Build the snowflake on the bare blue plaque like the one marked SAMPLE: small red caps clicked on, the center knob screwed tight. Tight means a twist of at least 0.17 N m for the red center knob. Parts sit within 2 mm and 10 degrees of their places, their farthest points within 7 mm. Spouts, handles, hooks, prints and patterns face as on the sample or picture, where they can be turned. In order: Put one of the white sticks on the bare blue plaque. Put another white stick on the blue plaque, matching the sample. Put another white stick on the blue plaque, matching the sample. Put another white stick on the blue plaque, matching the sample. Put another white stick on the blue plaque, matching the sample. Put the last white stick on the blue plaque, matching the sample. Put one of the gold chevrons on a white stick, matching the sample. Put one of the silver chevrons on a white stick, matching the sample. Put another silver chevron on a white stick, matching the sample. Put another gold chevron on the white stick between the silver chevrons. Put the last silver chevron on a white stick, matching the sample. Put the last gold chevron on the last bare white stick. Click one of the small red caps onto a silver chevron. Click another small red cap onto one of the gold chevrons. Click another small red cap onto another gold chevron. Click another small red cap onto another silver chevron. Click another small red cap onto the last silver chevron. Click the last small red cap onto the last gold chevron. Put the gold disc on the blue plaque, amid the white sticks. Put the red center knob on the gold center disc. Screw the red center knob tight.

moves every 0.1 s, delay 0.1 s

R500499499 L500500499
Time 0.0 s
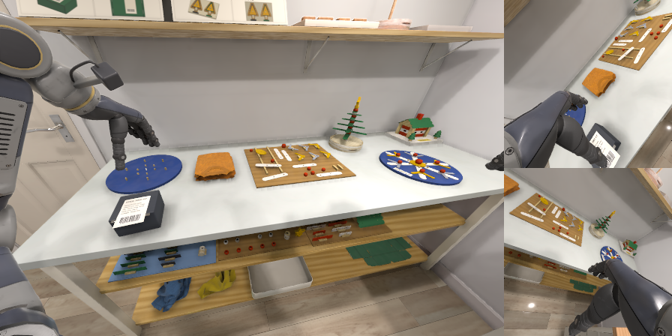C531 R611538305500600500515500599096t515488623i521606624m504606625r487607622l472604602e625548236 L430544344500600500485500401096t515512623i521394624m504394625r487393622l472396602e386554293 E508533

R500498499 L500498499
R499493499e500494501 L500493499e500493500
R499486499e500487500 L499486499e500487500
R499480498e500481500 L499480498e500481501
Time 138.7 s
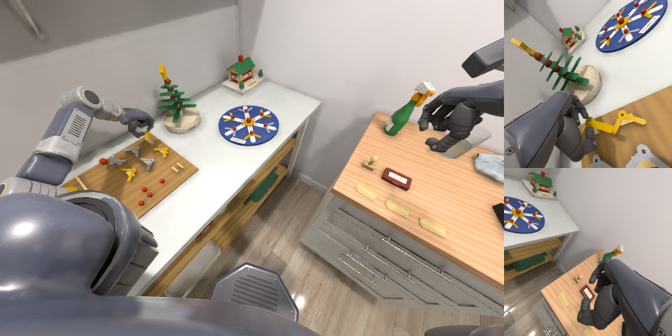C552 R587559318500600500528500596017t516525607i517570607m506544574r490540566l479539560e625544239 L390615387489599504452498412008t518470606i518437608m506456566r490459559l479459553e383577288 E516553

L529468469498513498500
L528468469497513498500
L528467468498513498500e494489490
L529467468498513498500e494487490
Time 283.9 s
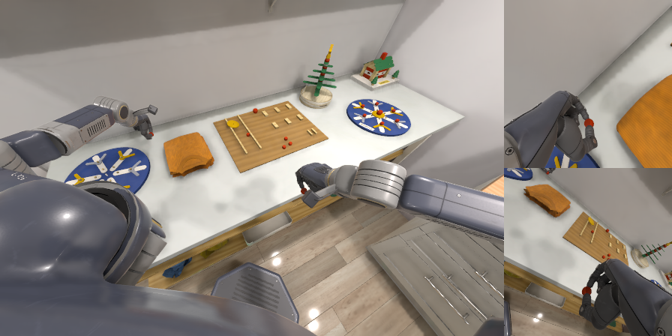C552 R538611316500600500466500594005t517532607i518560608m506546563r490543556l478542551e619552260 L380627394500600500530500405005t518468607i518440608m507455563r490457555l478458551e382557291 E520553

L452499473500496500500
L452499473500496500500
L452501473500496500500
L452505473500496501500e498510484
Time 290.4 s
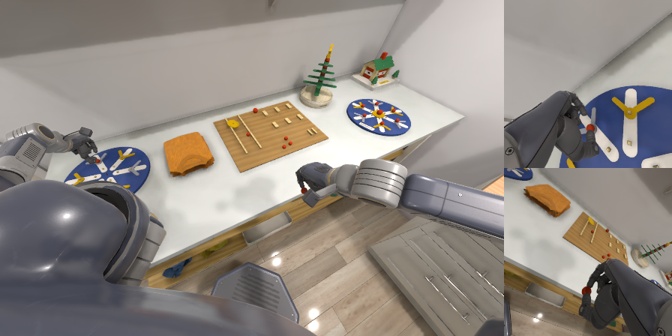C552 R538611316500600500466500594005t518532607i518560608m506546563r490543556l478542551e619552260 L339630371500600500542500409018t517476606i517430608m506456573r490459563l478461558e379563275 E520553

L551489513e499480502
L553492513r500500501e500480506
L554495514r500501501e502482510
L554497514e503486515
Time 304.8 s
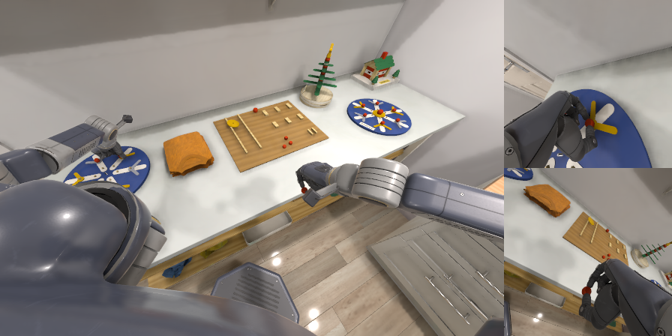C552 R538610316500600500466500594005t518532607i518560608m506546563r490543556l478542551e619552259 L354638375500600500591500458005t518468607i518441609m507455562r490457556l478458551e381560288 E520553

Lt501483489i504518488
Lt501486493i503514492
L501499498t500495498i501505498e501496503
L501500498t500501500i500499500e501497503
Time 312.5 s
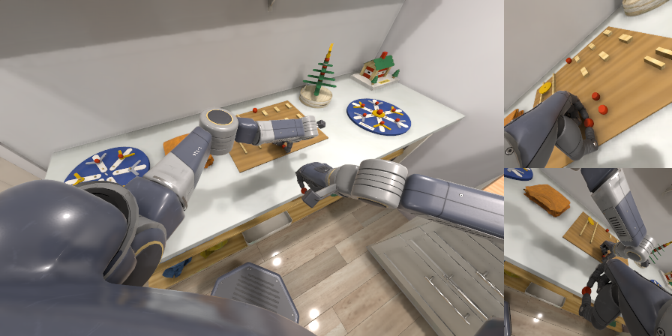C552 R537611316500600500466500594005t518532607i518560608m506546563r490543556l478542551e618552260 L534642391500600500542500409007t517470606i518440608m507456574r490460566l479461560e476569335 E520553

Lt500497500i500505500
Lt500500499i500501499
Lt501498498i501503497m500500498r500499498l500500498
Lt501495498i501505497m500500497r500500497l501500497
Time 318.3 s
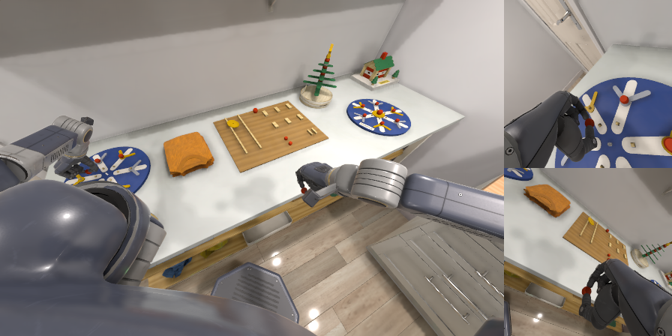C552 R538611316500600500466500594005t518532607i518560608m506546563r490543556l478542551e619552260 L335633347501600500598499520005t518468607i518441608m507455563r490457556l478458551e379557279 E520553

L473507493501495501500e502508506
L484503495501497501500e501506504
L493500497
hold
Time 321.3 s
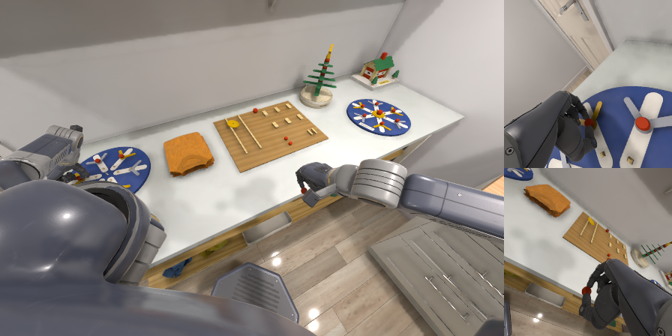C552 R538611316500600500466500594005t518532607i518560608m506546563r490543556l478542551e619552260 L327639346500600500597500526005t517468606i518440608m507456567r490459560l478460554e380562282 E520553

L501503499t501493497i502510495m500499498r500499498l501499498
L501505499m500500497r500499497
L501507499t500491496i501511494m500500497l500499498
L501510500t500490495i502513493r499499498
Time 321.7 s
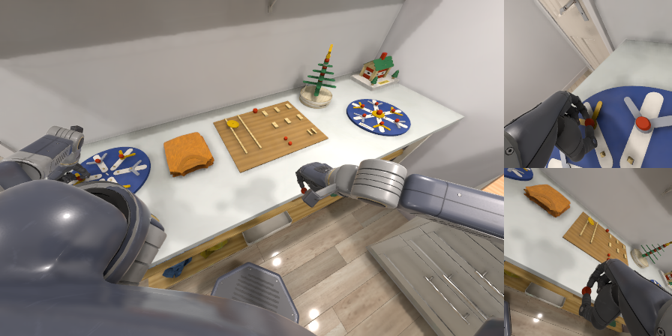C552 R537611317500600500466500594005t518532607i518560608m506546563r490543556l478542551e619552260 L326640346499600501597501526005t518468606i518440608m507456564r490458557l479459552e379563283 E520553

Lt501488494i503514492
L501507500t501486493i503516491m500499499
L500503501499500499500t501485492i499517490
L500498500
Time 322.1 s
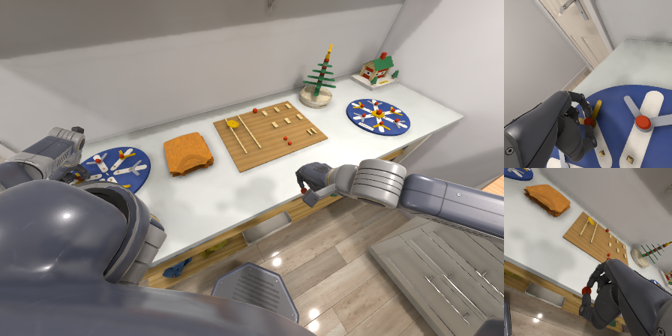C552 R537611317500600500466500594005t518532607i518560608m506546563r490543556l478542551e619552260 L327640346500600500597500526005t515467605i519440609m507455563r489457556l478458551e380563283 E520553

L500496498i502518489
L501494497i504518488
hold
hold
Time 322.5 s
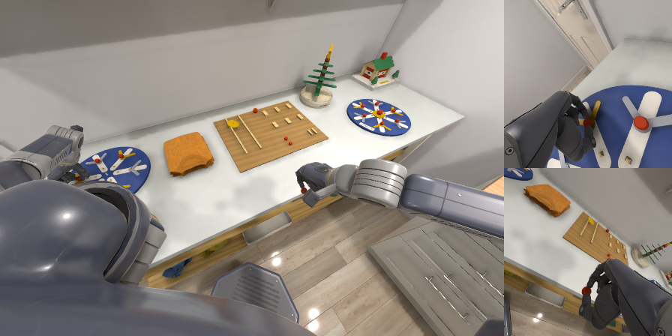C552 R538611316500600500466500594005t518532607i518560608m506546563r490543556l478542551e619552260 L327639346500600500597500526005t516467606i518440609m507455563r489457556l478458551e380562282 E520553

L500496499
hold
hold
hold
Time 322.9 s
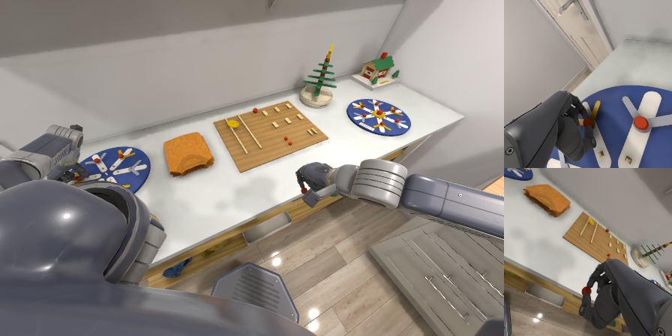C552 R538611316500600500466500594005t518532607i518560608m506546563r490543556l478542551e619552260 L327639346500600500597500526005t516467606i518440609m507455563r489457556l478458551e380562282 E520553

L500499498t502489494i503514491
L501500498t501496498i501505497
Lt500501500i500499500
L501498499t499502500i500498500
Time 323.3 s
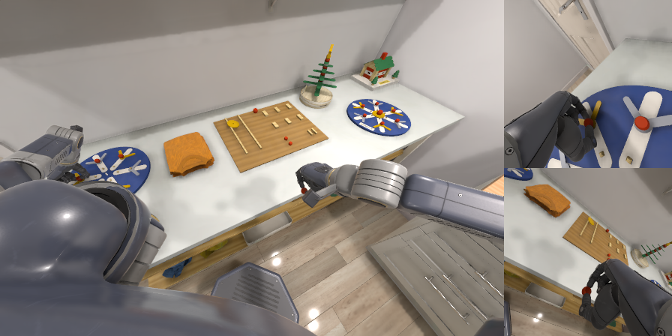C552 R538611316500600500466500594005t518532607i518560608m506546563r490543556l478542551e619552260 L327640346500600500597500526005t517468607i518440609m507455563r489457556l478458551e380563282 E520553

L501497499t499504500i500496500
L501495499t499505501i499496500
L501492499t500507501i499492499m500501505r500501502l501502502e500492500
L501488499t500504500m500502507r500502506l501503503
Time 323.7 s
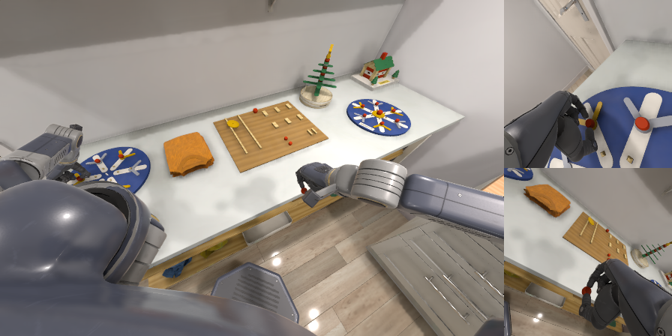C552 R538611316500600500466500594005t518532607i518560608m506546563r490543556l478542551e619552260 L327638346500600500597500526014t516474607i517434609m507455564r490458557l479459552e380561282 E520553

Rt500504497 L506485500500501500500m500502507r500501504l501502506
L513484502501503500500m500500506l500501505
L525486506500507500500r500500502
L536488509500510500500m499500503l500500502
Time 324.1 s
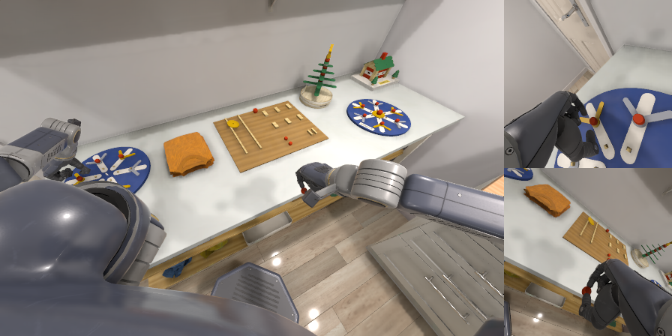C552 R538611316500600500466500594005t518532607i518560608m506546563r490543556l478542551e619552260 L333632347500600500598500521017t516475607i517430608m507456573r490459562l478461558e379557280 E520553

L545490512500513500500r500500502e499489494
L551490514500515500500m500500501r500500502l501500502e500488498
L553492514500515499500r500500502e501489502
L553494513500515499500r500500502e501493503
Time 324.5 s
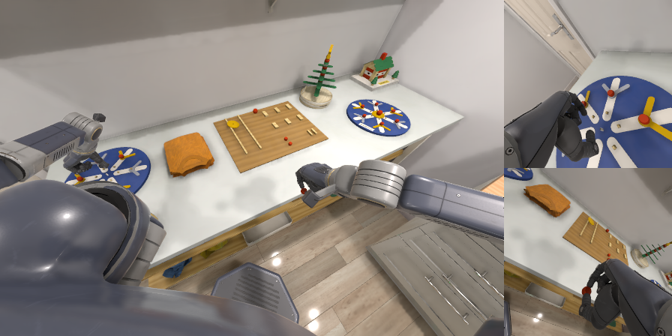C552 R538611316500600500466500594005t518532607i518560608m506546563r490543556l478542551e619552260 L354628353500600500600500500017t516476607i517430608m506457574r490459564l479461560e379551278 E520553

L552495514500514500500e502494508
L551497514500514500500r500501501e503496513
L551499513500514499500e503498513
L551499513500515499500e504500516
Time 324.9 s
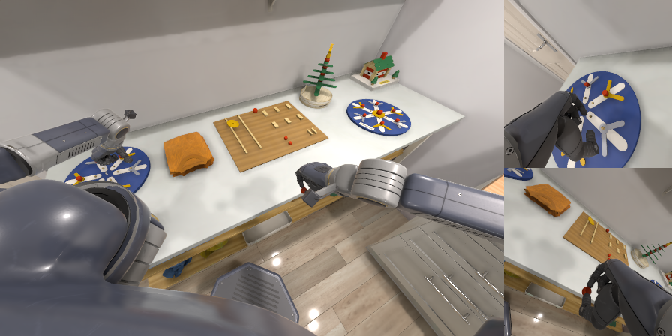C552 R538611316500600500466500594005t518532607i518560608m506546563r490543556l478542551e619552260 L376627360500600500598500478017t516476607i517430608m506457574r490460566l479461560e380550282 E520553

L550499513500515500500e505501518
L550499514500514500500e506501521
L551499514500514499500e508502524
L551499514500514499500e510502526
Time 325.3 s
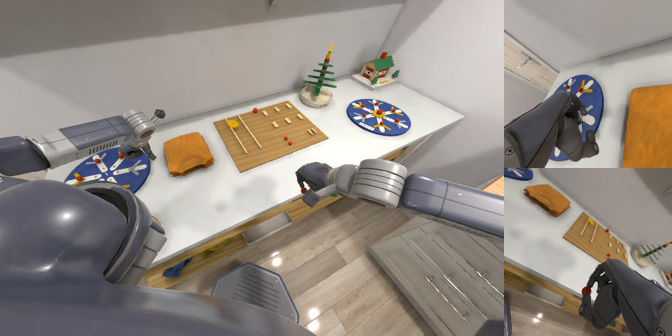C552 R538611316500600500466500594005t518532607i518560608m506546563r490543556l478542551e619552260 L398627366500600500590500457017t516476607i517430608m506457574r490460566l479461560e382550291 E520553

L551500513500514500500e510502525
L551499513501514500500e512503526
L551498513500515500500e515503528
L550499513500515500500e516503528
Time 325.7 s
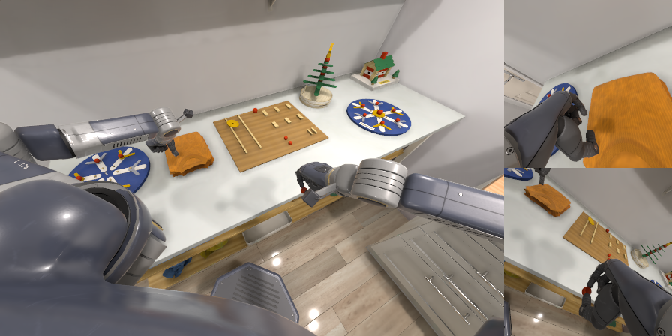C552 R537611316500600500466500594005t518532607i518560608m506546563r490543556l478542551e619552260 L420626372500600500579500439017t516476607i517430608m506457574r490460566l479461560e388551303 E520553

L550500513500514499500e518504528
L551500513500514499500e520504528
L551499513500514500500e524504529
L550498514501514500500e526503528
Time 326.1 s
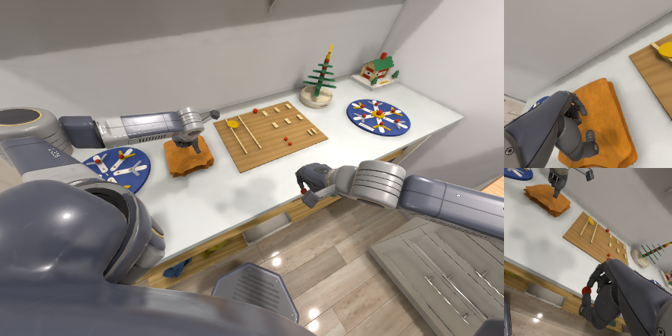C552 R537612316500600500466500594005t518532607i518560608m506546563r490543556l478542551e619552260 L442627378500600499564500423017t516476607i517430608m506457574r490460566l479461560e397553315 E520553

L550499514501515500500e527504526
L550499513500515500500e527505524
L551499513500514499500e529504523
L550499513500514499500
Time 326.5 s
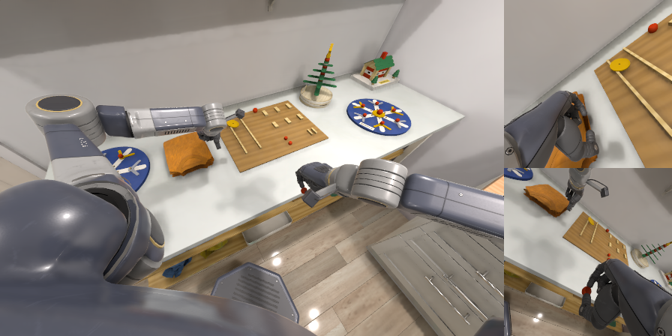C552 R537611316500600500466500594005t518532607i518560608m506546563r490543556l478542551e619552260 L464626384500600500546500411017t516476607i517430608m506457574r490460566l479461560e409553326 E520553

L550499513500514500500
L550499513501514500500e534504519
L550499513501515500500e535503517
L550500513500515500500e535505515
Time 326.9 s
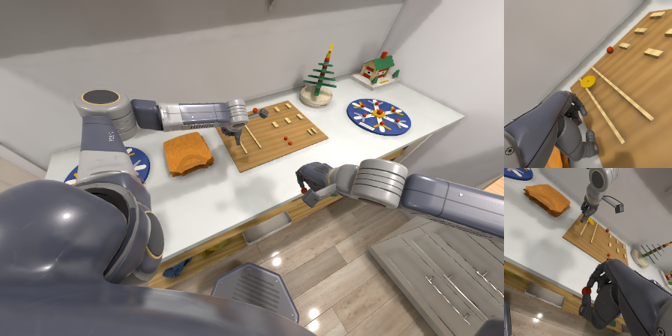C552 R537611316500600500466500594005t518532607i518560608m506546563r490543556l478542551e619552260 L486626390499600500525500403017t516476607i517430608m506457574r490460566l479461560e423555334 E520553

L550500513500514499500e535506512
L550501513501514499500e537507511
L550503514501514499500e538508509
L551506514501515499500
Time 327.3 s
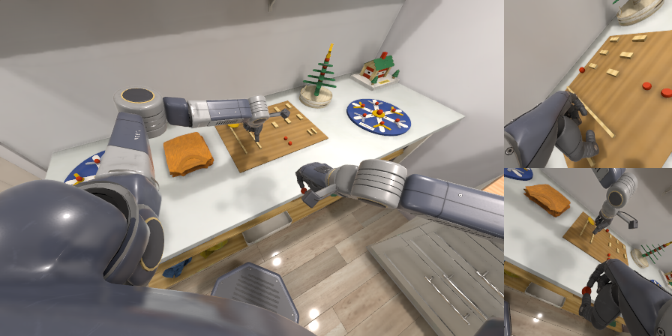C552 R537611316500600500466500594005t518532607i518560608m506546563r490543556l478542551e619552260 L508627397500600499504499400017t516476607i517430608m506457574r490460566l479461560e439558338 E520553

L551509514501515500500
L550511513501514500500
L546511512500513499500
L539509511500511499500e539511495
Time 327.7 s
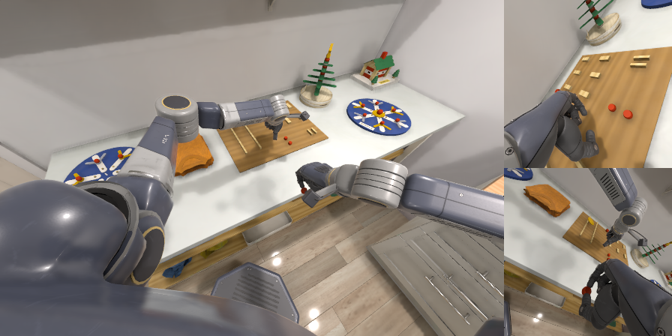C552 R537611316500600500466500594005t518532607i518560608m506546563r490543556l478542551e618552260 L530632403500600499483499402017t516476607i517430608m506456574r490460566l479461560e457564339 E520553

L527506507501508500500e531506495
L515503504501505500500
L506501502
hold
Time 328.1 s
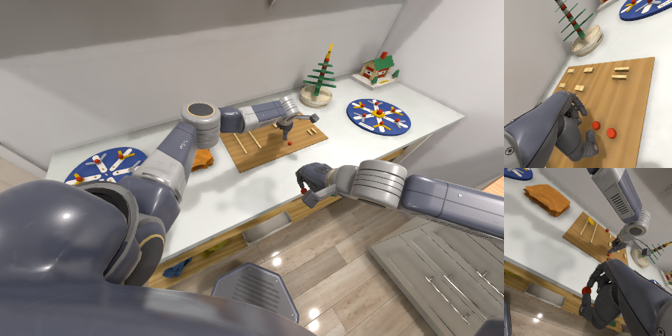C552 R537611316500600500466500594005t518532607i518560608m506546563r490543556l478542551e618552260 L539635405499600499474499403017t516475607i517430608m506456574r490460566l479461560e466567337 E520553

L499499499
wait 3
L498499499
L497499499
hold
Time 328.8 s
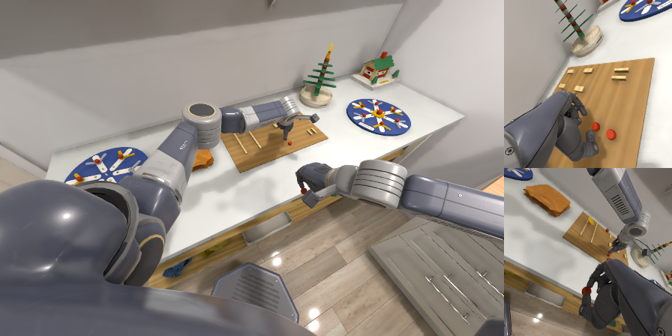C552 R537611316500600500466500594005t518532607i518560608m506546563r490543556l478542551e618552260 L538635405500600500474500403017t516475607i517430608m506456574r490460566l479461560e466567337 E520553

hold
hold
L499502499
L499506499
L500510498
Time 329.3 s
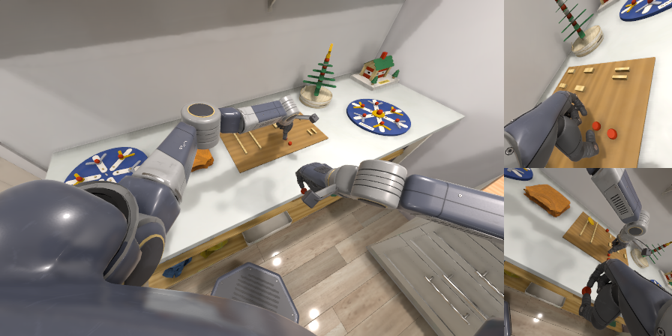C552 R537611316500600500466500594005t518532607i518560608m506546563r490543556l478542551e618552260 L538635405500600500475500403017t516475607i517430608m506456574r490460566l479461560e466567337 E520553

L500512498
L499512499
L498509499
L499506499
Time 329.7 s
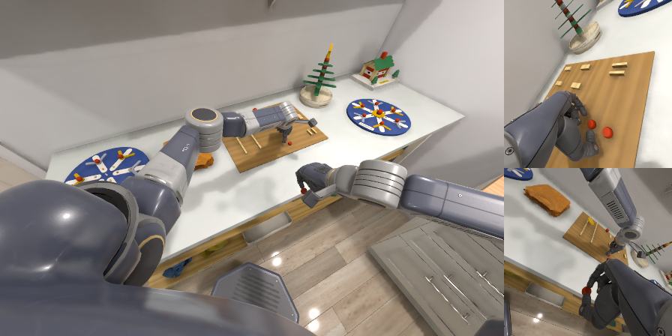C552 R537611316500600500466500594005t518532607i518560608m506546563r490543556l478542551e618552260 L538641405500600500475500403017t516475607i517430608m506456574r490460566l479461560e467570337 E520553

L499503499
hold
hold
hold
Lt501495500i501506500
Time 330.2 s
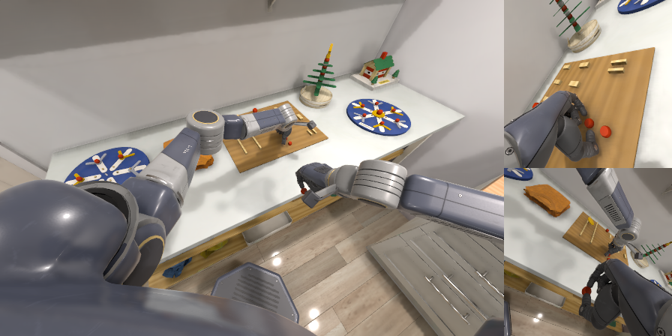C552 R537611316500600500466500594005t518532607i518560608m506546563r490543556l478542551e618552260 L538642405500600500474500403017t516475607i517430608m506456574r490460566l479461560e468571336 E520553

hold
Li501506500
Li500506500
Li500506500
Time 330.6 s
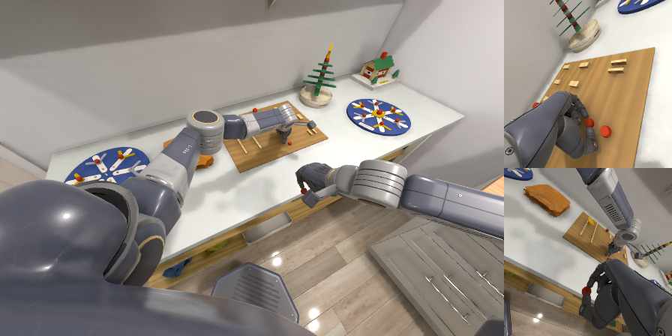C552 R537611316500600500466500594005t518532607i518560608m506546563r490543556l478542551e618552260 L538642405500600500474500403009t517471607i518437608m506457574r490460566l479461560e467571336 E520553

Lt500498500i500506500
Lt500497499i501506499
Lt500500499i500501499
Lt501498498i501503497m500500499r500500499l500500499
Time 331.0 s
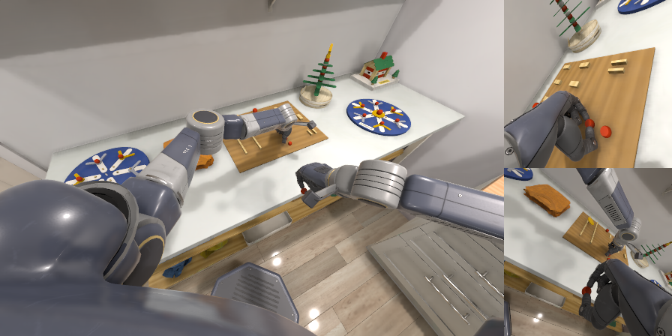C552 R537611316500600500466500594005t518532607i518560608m506546563r490543556l478542551e618552260 L538642405500600500474500403006t517470607i518442609m506457574r490460566l479461560e468571336 E520553

Lt501495498i501505497m500500497r500500497l500500497
Ll501500497
Lt500495498i501506497m500500497r500500497
Li501507497m500500497r500500497l501499497
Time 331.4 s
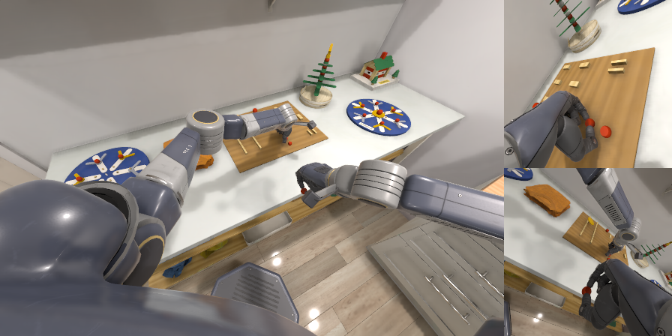C552 R537611316500600500466500594005t518532607i518560608m506546563r490543556l478542551e618552260 L538642405500600500474500403005t518468607i518441608m507456571r490460563l479461557e468571337 E520553

Lm500500497
Lm500500497r500500497l500500498
L499499499t499496497m500500497r500499497l500500498
L499497499
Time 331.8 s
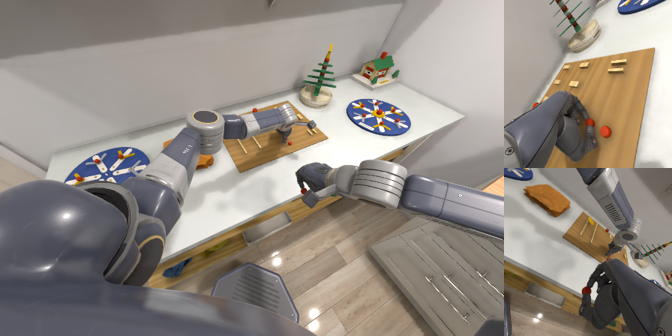C552 R537611316500600500466500594005t518532607i518560608m506546563r490543556l478542551e618552260 L538642405500600500474500403004t518468607i518441609m507456567r490460559l479461554e468571337 E520553

L499494499m500500497r500499498l500499498
L499489499
L497486497500501499500
L491484496m500499498r500499499l500499499
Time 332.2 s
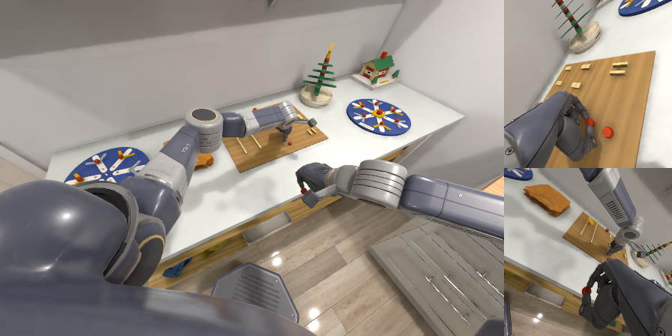C552 R537611316500600500466500594005t518532607i518560608m506546563r490543556l478542551e618552260 L538638405500600500474500403004t518468607i518441609m507456564r490459557l478460552e465569337 E520553

L481482494500502500500e475487505
L470482491500504500500e462485505
L459484488500505500500r499499499l500499499
L452485486500506500500
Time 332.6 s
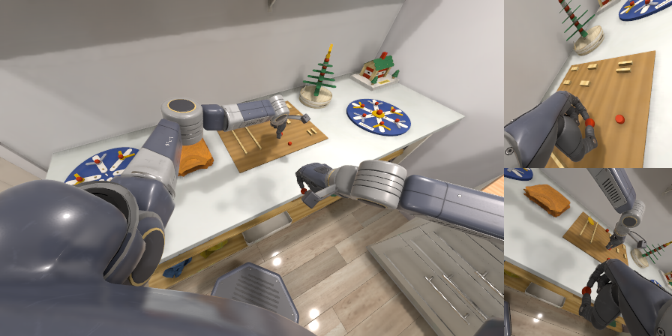C552 R537611316500600500466500594005t518532607i518560608m506546563r490543556l478542551e618552260 L526631402500600500469500405005t518468607i518441609m507455563r490458556l478459551e449564339 E520553

L449487485500506500500e444492493
L448491485499506500500e446493488
L448495485499506500500e450495485
L449497485500506500500e452496481
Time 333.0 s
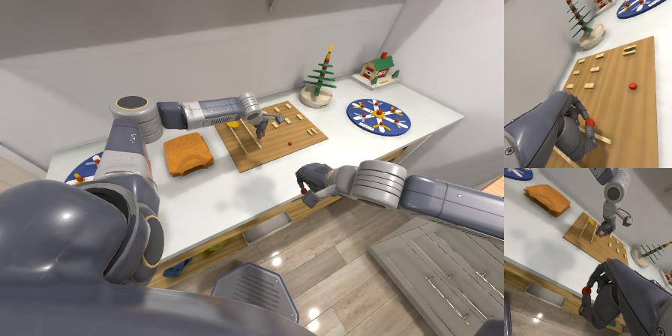C552 R537611316500600500466500594005t518532607i518560608m506546563r490543556l478542551e619552260 L504627396500600501461501408005t518468607i518441609m507455563r489457556l478458551e425560334 E520553

L449499484499506500500e454500477
L449498485499507500500e457500474
L449500485500507500500e459499471
L449500485500506500500e464499470
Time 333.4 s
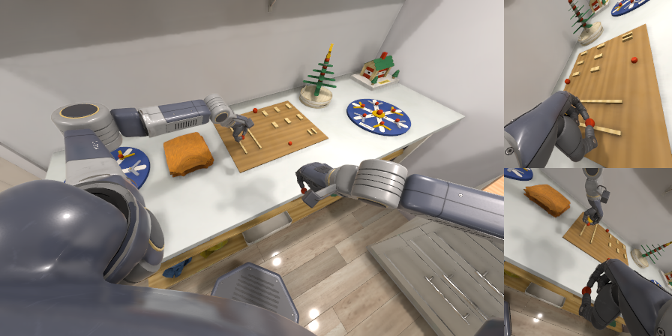C552 R537611316500600500466500594005t518532607i518560608m506546563r490543556l478542551e619552260 L481626390500600500452501412005t518468607i518441609m507455563r489457556l478458551e405559323 E520553

L449499485499506500500e466501467
L450499485499506500500e470500467
L449500485500506500500
L449499485500506501500
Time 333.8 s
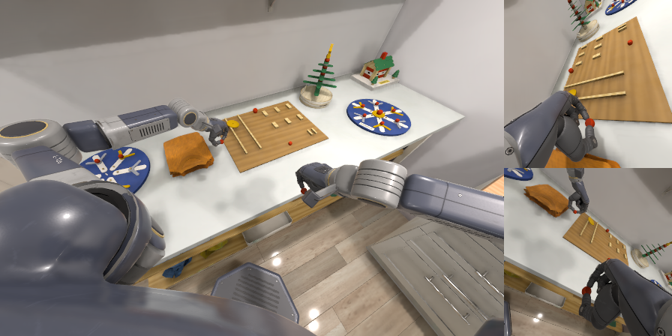C552 R537610316500600500466500594005t518532607i518560608m506546563r490543556l478542551e619551260 L459626384501600500444500417005t518468607i518441609m507455563r489457556l478458551e390559307 E520553

L449499485500506501500
L450500485500507500500e483512464
L450500485500507500500e487511467
L449500485500507500500e490509470
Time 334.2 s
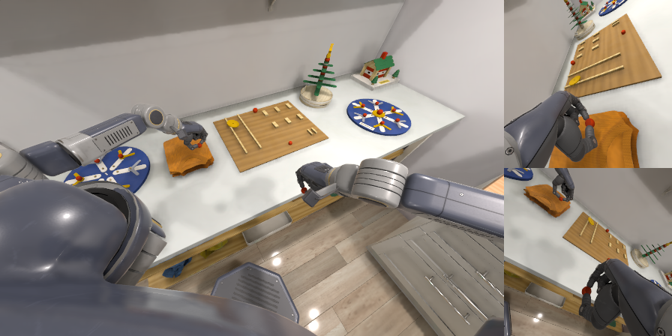C552 R538611316500600500466500594005t518532607i518560608m506546563r490543556l478542551e619552260 L437627378501600500437501422005t518468607i518441609m507455563r489457556l478458551e383564291 E520553

L449499485500506501500e493511474
L450499485500506501500e495511476
L450499485500507500500e497509481
L449500485499507500500e498506484
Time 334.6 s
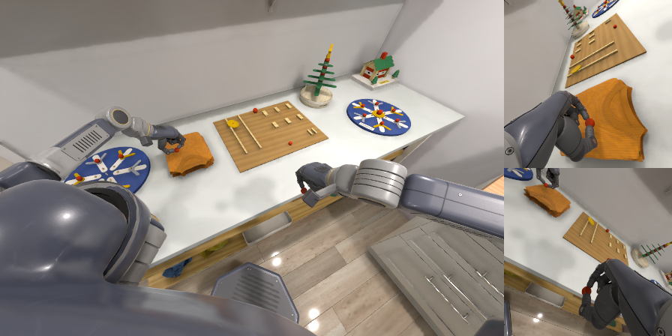C552 R538611316500600500466500594005t518532607i518560608m506546563r490543556l478542551e619552260 L415627372501600500430501429005t518468607i518441609m507455563r489457556l478458551e380569280 E520553

L449501485499506501500e499505489
L450503485500506501500e500506492
L450507485500506500500e501506497
L450512485500506500500e502506502
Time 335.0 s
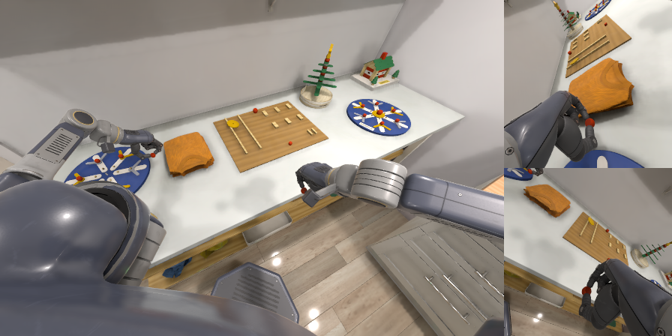C552 R538611316500600500466500594005t518532607i518560608m506546563r490543556l478542551e619552260 L392629366501600500424501435005t518468607i518441609m507455563r489457556l478458551e380572276 E520553

L453513486500506501500t499497498i502508495e502504508
L458513487500506501500e502503513
L468510489500505501500
L479506493
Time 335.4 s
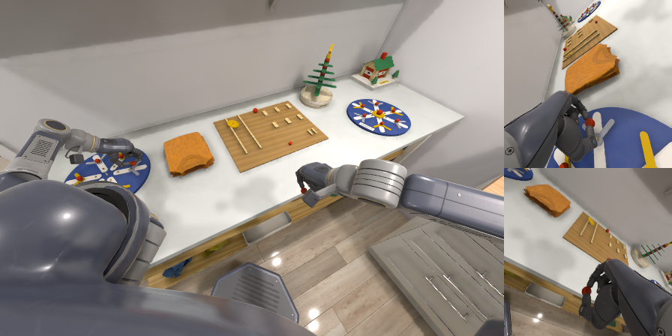C552 R538611316500600500466500594005t518532607i518560608m506546563r490543556l478542551e619552260 L374634361501600500419501442005t518468607i519441609m507455563r489457556l478458551e381573279 E520553

L489502496500501501500
L496500498
hold
hold
L501499499500500500500
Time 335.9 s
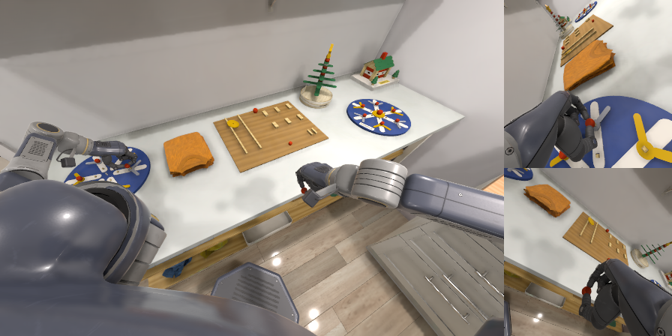C552 R538611316500600500466500594005t518532607i518560608m506546563r490543556l478542551e619552260 L371635360500600500418500443005t518468607i519441609m507455563r489457556l478458551e381574281 E520553

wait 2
L501500499
L501501500
L501502501
L501503501
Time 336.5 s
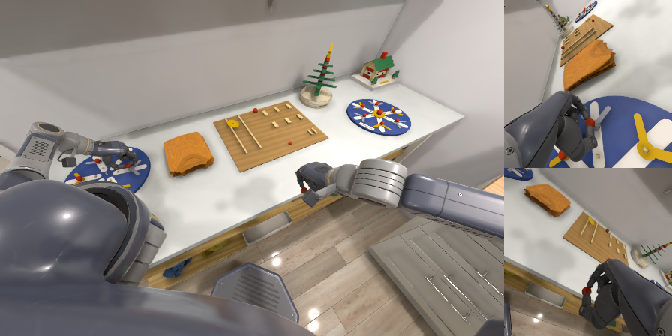C552 R538611316500600500466500594005t518532607i518560608m506546563r490543556l478542551e619552260 L371636361500600500418500443005t518468607i519441609m507455563r489457556l478458551e381574281 E520553

L501504500
L501504499
L501504499
L500504499
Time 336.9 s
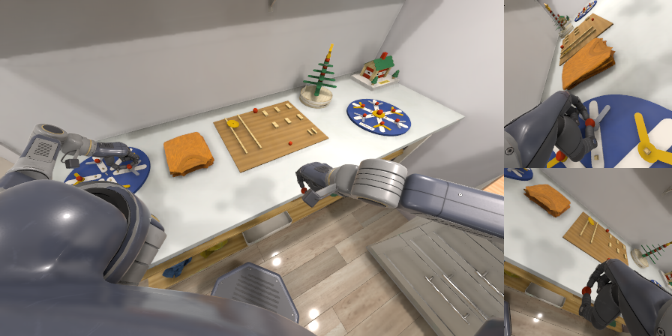C552 R538611316500600500466500594005t518532607i518560608m506546563r490543556l478542551e619552260 L371638361500600500418500443005t518468607i519441609m507455563r489457556l478458551e382575282 E520553

L500503499
hold
hold
hold
